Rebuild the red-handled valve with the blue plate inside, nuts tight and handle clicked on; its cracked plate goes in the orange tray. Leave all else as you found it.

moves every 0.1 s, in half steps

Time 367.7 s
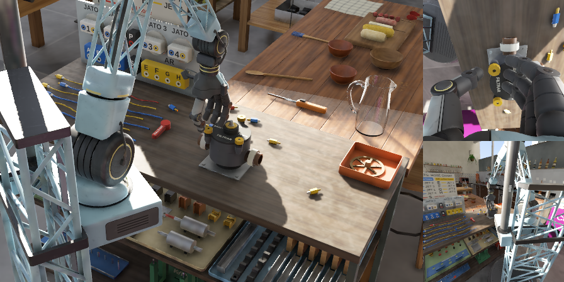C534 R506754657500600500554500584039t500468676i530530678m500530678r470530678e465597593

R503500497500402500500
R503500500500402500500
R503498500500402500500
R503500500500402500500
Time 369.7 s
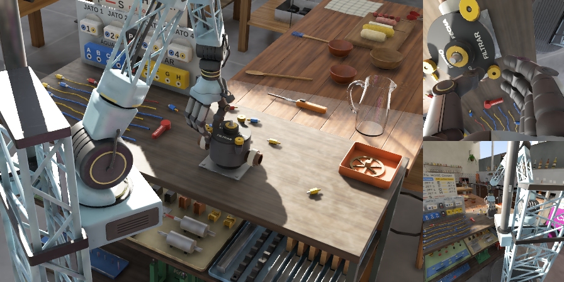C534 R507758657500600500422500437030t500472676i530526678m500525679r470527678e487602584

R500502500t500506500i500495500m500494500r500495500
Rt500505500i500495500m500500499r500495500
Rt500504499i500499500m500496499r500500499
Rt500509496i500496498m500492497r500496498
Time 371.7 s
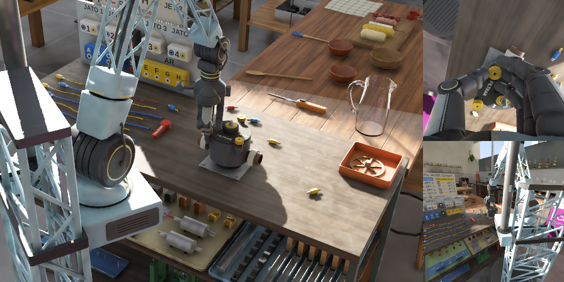C534 R506759657500600500522500598022t500479675i530513675m500524679r470514676e468599596

R496502501499600499500t500510496i500500501m500486496r500500501
R494502503500602500500t500513496i500498500m500485496r500498500
R496502504500602500500t500513495
R497502503500602500500t500512496
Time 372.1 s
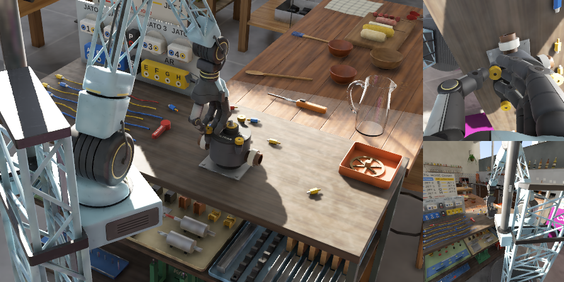C534 R506759657500600500580500560021t500480675i530513676m500525679r470513676e462599599

R499502504500600500500t500509497m500487497
R499502504500600500500t500507498i500502501m500488497r500501501
R499502504500600500500t500506498r500502501e467508527
R499502504500602500500t500505499i500503501m500489497r500503501
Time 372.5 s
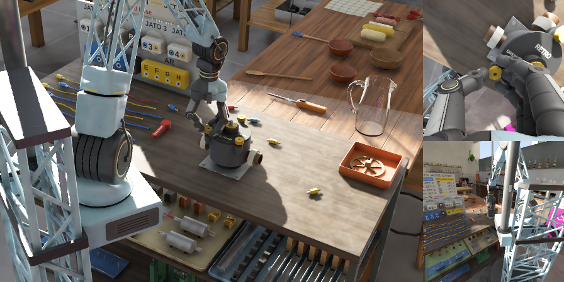C534 R506759657500600500600500494022t500480675i530513676m500525679r470514677e457600603

R499502504500602500500t500504499
R500502503500604500500t500503499i500502500m500490497r500502500
R501502504500604500500t500502499i500502500r500502500
R501502504500606500500
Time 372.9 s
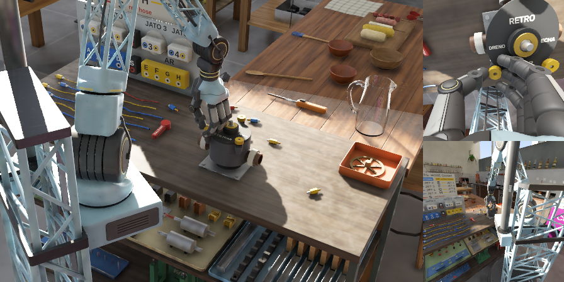C534 R506759658500600500570500429023t500479676i530515677m500525679r470516677e450601607

R503502503500602500500t500504499m500489497
R501502501500592500500t500506498i500498500m500487497r500498500
R501502501500572500500t500504499i500499500m500492498r500499500
R501502501500544500500t500501500m500499500
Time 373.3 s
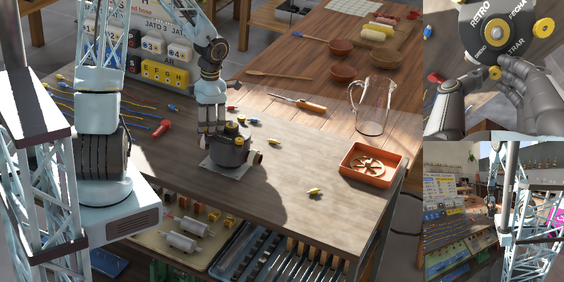C534 R507759658500600500514500401022t500479676i530515677m500525679r470516677e445603612

R499502501500518500500t500499500i500501500m500501500r500501500
R499502501500504500500i500502500r500502500
Rt500498500i500503500m500501500r500503500
R500500500t500498500i500503500r500503500
Rt500495500i500505500m500504499r500505500
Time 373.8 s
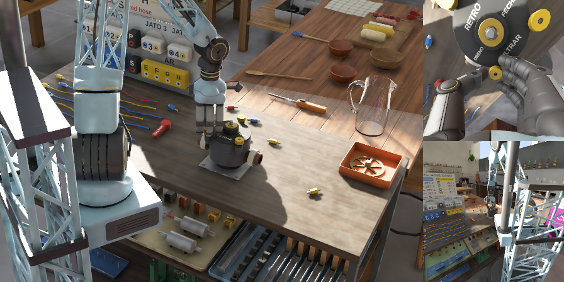C534 R507759658500600500506500400027t500478676i530518677m500528680r470518677e444604613

Rt500492500i500509501m500506499r500509501
Rt500491500i500510501m500506499r500510501
Ri500508501m500502500
R500496500500488500500m500499499
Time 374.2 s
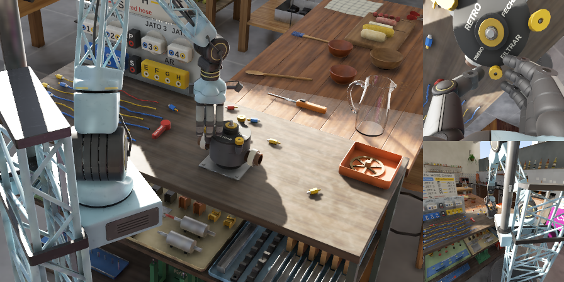C534 R507759658500600500506500400041t500469676i530527678m500533679r470528678e444604613

R499484499500460500500i500503500m500497499r500502500
R499476499500430500500m500497500
R499476499500408500500i500501500
R499484499500398500500
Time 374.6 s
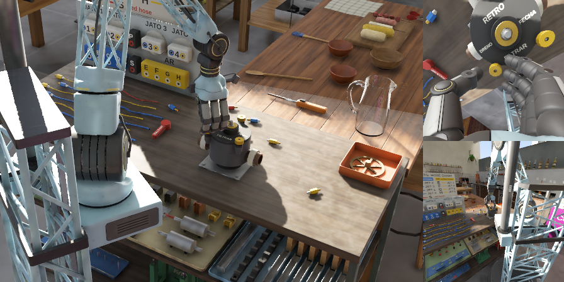C534 R506755658500600500547500412039t500468676i530530678m500530678r470530678e447601607

R499492499500396500500
R497498497499396501500e524494479
R499500499499398501500
R499500499500402500500
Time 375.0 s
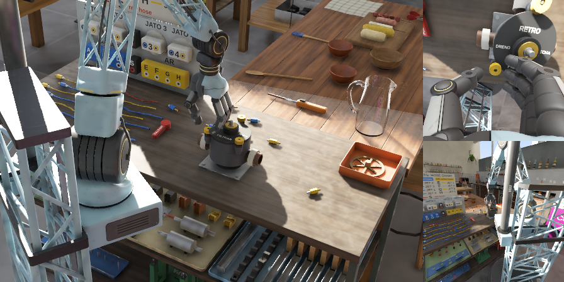C534 R506754658500600500594500466039t500468676i530530678m500530678r470530678e452599602

R501498496501402501500
R500500494501402501500
R501500499500402500500
R500500497500404500500
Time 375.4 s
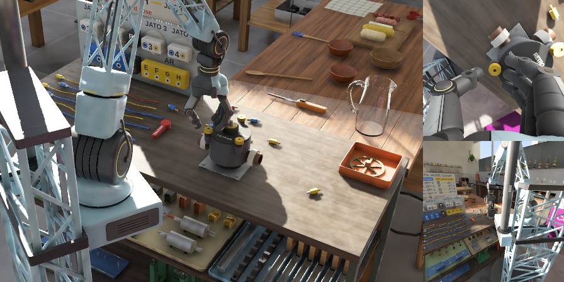C534 R506754657500600500594500534039t500468676i530530678m500530678r470530678e458598598

R500498497500402500500
R503500497499402501500
R503500497499402501500
R501500499500404500500
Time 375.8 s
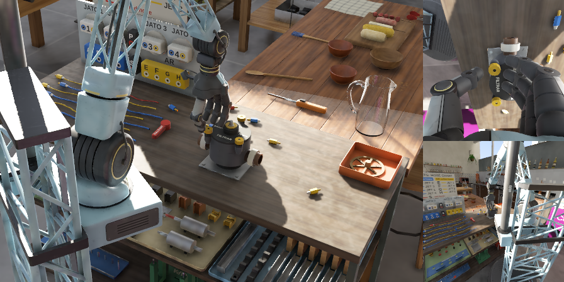C534 R506754657500600500551500586039t500468676i530530678m500530678r470530678e462598595

R501498499501402501500e517498489
R503498497500402500500
R503500500500402500500
R503500500500402500500
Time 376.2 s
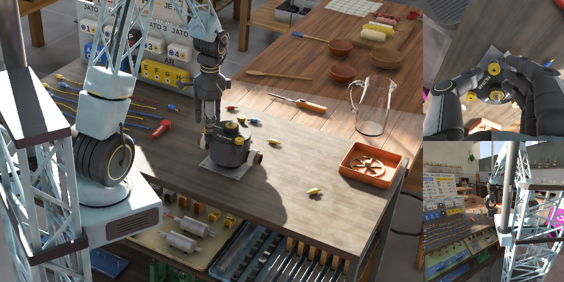C534 R507754657500600500484500599039t500468676i530530678m500530678r470530678e466597592

R503500500499402501500
R503500500499402501500
R501500501500402500500
R500500500501404501500
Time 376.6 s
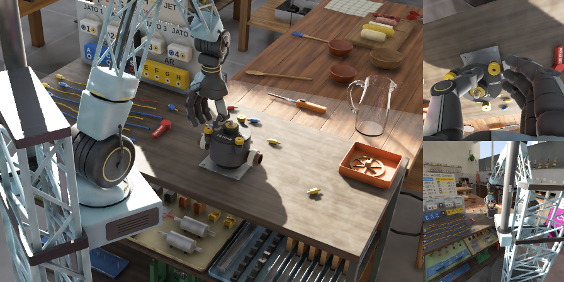C534 R507754657500600500425500566039t500468676i530530678m500530678r470530678e471598590

R500500500501404501500
R503500500500402500500
R501498501500402500500
R500498503500402500500
